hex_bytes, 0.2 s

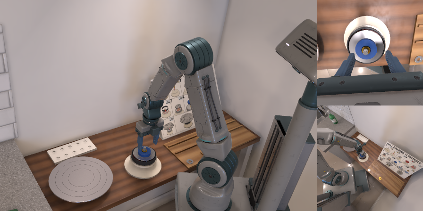R 50 934 1141, -1 100 1, 81 0 58, 68. Base. Camera 1060, 6 54 84, 99 -10 0

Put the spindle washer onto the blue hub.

7309AC7AB80080080061E800800800
